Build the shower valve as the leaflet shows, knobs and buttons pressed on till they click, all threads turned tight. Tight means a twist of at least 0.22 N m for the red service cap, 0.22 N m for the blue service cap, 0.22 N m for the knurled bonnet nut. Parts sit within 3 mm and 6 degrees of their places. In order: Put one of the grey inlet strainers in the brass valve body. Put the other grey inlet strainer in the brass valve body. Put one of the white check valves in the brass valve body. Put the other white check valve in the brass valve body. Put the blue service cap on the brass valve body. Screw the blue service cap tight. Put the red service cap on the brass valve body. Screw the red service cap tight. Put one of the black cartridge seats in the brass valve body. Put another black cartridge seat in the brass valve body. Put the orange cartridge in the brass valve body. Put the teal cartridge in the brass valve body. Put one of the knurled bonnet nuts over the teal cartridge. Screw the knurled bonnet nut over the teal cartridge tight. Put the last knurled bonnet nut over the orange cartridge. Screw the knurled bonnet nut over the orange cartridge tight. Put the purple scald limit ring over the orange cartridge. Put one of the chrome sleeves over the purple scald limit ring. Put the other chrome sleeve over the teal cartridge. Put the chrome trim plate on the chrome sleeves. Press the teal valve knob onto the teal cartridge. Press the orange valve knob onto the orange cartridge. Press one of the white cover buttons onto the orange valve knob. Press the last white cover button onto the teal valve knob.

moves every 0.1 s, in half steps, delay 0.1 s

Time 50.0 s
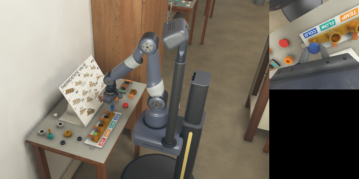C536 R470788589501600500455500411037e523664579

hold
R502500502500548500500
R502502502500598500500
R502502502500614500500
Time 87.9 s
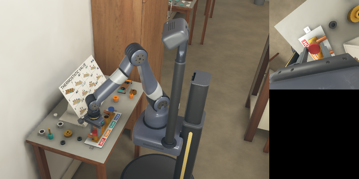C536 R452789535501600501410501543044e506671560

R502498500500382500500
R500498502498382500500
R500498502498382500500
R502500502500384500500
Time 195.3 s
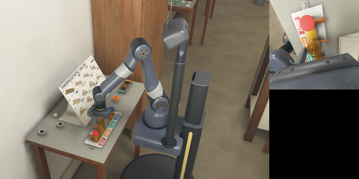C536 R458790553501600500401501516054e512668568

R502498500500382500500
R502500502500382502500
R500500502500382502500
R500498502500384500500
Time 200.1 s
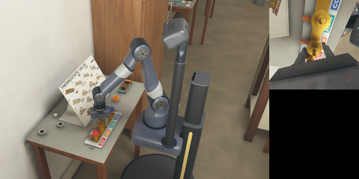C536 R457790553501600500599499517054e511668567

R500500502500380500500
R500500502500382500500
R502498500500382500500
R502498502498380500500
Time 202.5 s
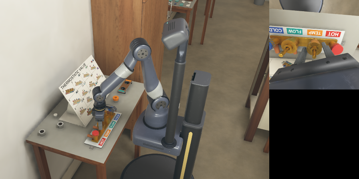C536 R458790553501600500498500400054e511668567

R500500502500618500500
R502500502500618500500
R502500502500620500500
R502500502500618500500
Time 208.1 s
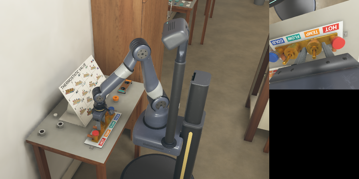C536 R458790553501600500472501404054e511668567

R502500502498476500500
hold
hold
R500500500500550500483
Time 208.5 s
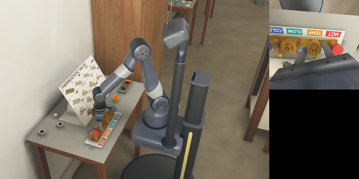C536 R458790553501600500503500400054e511668567

R500500500502600500500
R500500502502618500500
R502498502500616500500
R502498502500618500500
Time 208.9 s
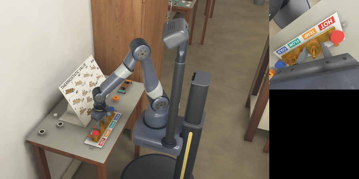C536 R457791553501600500438501421047e511668567

R500498502500620500500
R500498502500618500500
R500498500500618500500
R500498500500620500500
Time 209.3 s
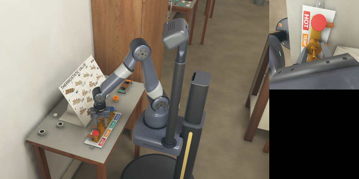C536 R457791553501600500400501500047e511668567

R500498500500620500500
R500498502500616500500
R500498502500620500500
R500498502500618500500
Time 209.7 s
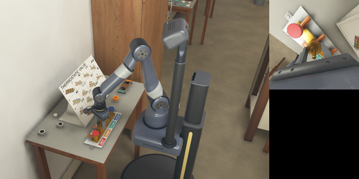C536 R458791553501600500438500578047e511668567

R500498502500618500500
R500498502500616500500
R500498502500616500500
R500498502500620500500
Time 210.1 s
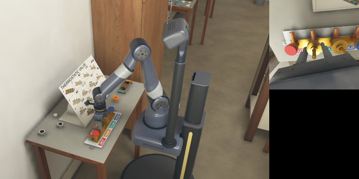C536 R458791553501600500523500597047e511668567

R500498502500618500500
R500498502500620500500
R500498502500618500500
R500498502500620500500
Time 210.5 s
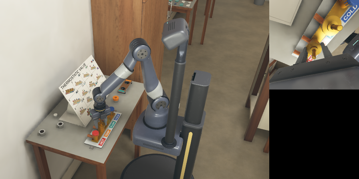C536 R457791553501600500590499543047e511668567

R500498502500620500500
R500498502500616500500
R500498502500618500500
R500498502500618500500
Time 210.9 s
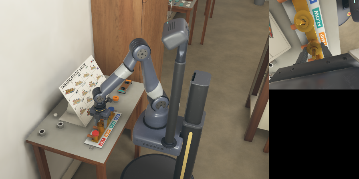C536 R457791553501600500589499455047e511668567

R500498502500608500500
R500498502500568500500
R500498502500524500500
hold
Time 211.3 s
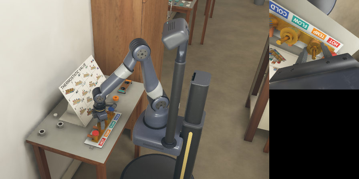C536 R457791553501600500546500411047e511668567

hold
R500498502500448500510
R500498502500398500507
R502498502500384500500
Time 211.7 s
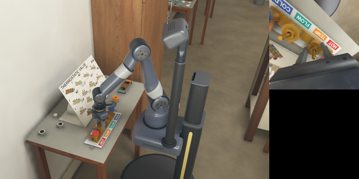C536 R457791553501600500567500426052e511668567

R502500502500384500500
R502500502500382500500
R502500502500382500500
R502500500498382500500
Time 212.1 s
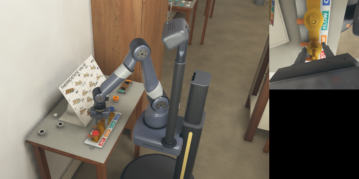C536 R457791553501600501600499505054e511668567

R500498500500380500500
R500498502500380500500
R502500502500384500500
R502500502500380500500
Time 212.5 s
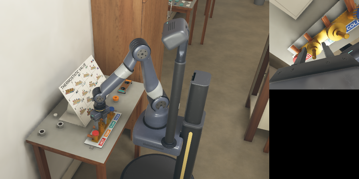C536 R457791553501600500559500581054e511668567

R500500500500380500500
R500498500500382500500
R502498502500382500500
R502498502500382500500
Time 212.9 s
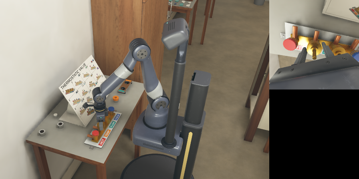C536 R457791553501600500473500596054e511668567

R500500502500380500500
R500500502500380500500
R500500502500384500500
R502498502500382500500
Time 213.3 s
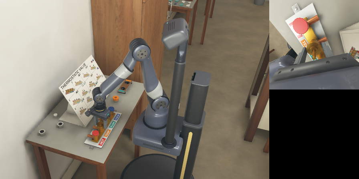C536 R457791553501600500412501548054e511668567

R502498502500382500500
R502498500500382500500
R500500500500382500500
R500500502498382500500
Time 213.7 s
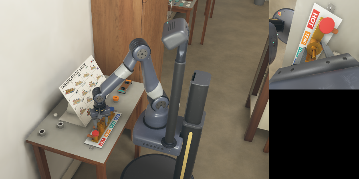C536 R457791553501600500413501451054e511668567

R500500502498382500500
R502498502500382502500
R502498502500392502500
R502498502500430500500
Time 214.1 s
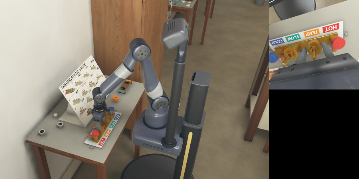C536 R457791553501600500482500402054e511668567

R500500502500476500500
R500500500500496500500
hold
R502498502500508500484
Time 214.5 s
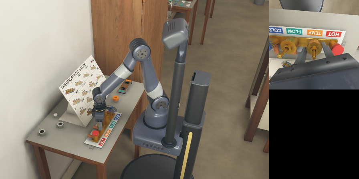C536 R457791553501600500503500400054e511668567

R502498502500546500500
R500500502500586500500
R500500502500604500500
R500500502500604500500
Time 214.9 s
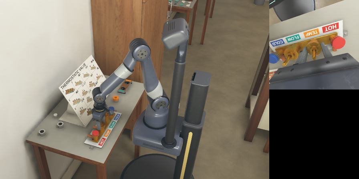C536 R457791553501600500461501408047e511668567

R500500502500608500500
R500500502500606500500
R500500502500608500500
R500500502500608500500
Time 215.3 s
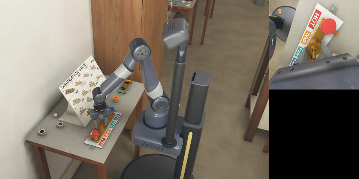C536 R457791553501600500407501464047e511668567

R500500502500608500500
R500500502500606500500
R500500502500608500500
R500500502500608500500
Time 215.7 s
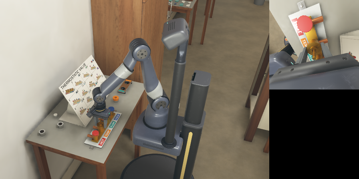C536 R457791553501600500410501543047e511668567

R500500502500606500500
R500500502500604500500
R500500502500606500500
R500500502500608500500
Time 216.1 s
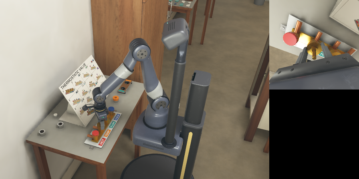C536 R457791553501600500469500595047e511668567

R500500502500608500500
R500500502500608500500
R500500502500606500500
R500500502500604500500
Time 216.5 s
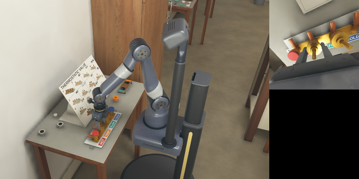C536 R457791553501600500548500587047e510668567

R500500502500606500500
R500500502500608500500
R502500502500612500500
R502500500500602500500
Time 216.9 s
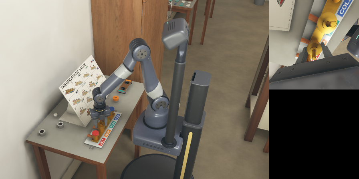C536 R457791553501600500596499527048e510668567

R502500500500566500500
R500498500498528500500
hold
hold
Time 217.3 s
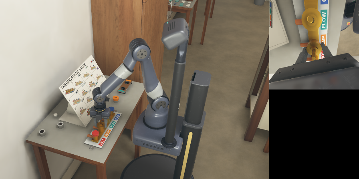C536 R457791553501600500599499489047e510668567

R500498502500548500500
R500498502500586500500
R500500502500564500500
hold
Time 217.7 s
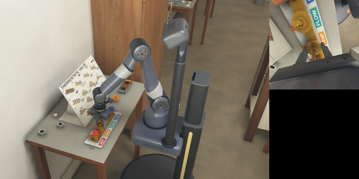C536 R457791553501600500589499455048e510668567

R500500502500510500500
hold
hold
R500500502500504500512
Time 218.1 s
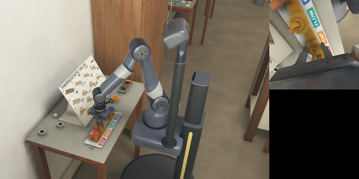C536 R457791553501600500587499451048e510668567

hold
hold
R502498502
hold
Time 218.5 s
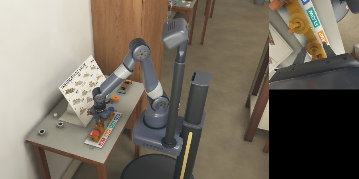C536 R457791553501600500587499450060e510668567

hold
R502494500
R500464500
R500432502
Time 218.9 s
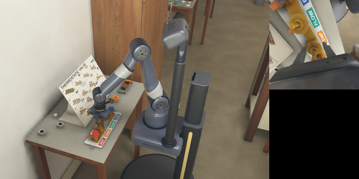C536 R457790553501600500586499450060e511668567

R503420508
R504426518500502500500
R506450546496504503500
R510472577494506503500
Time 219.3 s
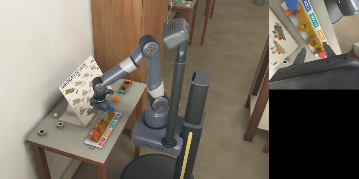C536 R458774556500600499586500449060e522665570

R514488603493506505500
R516494619491508507500
R517500625491510507500
R517502625493508507500
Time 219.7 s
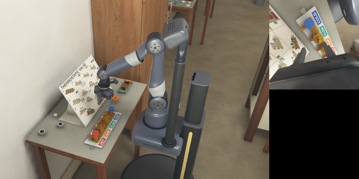C536 R460771578496600492583499444060e531663575

R517502629493508507500
R515502627493508507500
R513502629493510507500
R513502625493508507500
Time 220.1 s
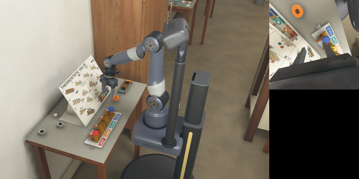C536 R463772606489598485579499439060e530663581

R513504625493508507500
R511504630491508507500
R505506626491506509500
R501508629491506509500
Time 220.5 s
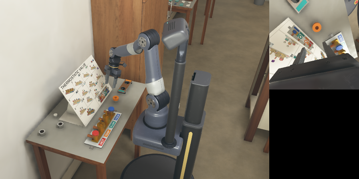C536 R465772634482596479575499434060e523666593

R495510626491504509500
R484514621491502509500
R469520617489500512500
R455524603487496512500
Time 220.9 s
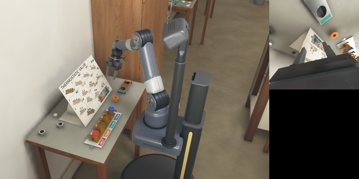C536 R462775661475593472574499432060e517675613

R432532584486492514500
R411538562484492514500
R394540534482496517500
R384540507480502517500
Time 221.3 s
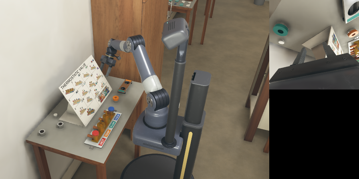C536 R446782678468585459577498436060e506694635

R379538482480508517500
R376536462482512519500
R384530449484516518500
R396528445486518516500
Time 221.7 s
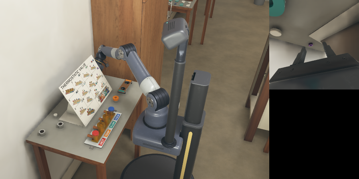C536 R420791674455574450573498432060e494712641

R421528454489516512500
R449524466493512509500
R473514481
hold
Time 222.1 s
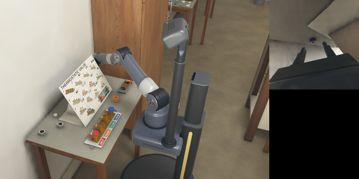C536 R405797666445566450566499425060e487717639

R499498496
hold
hold
hold
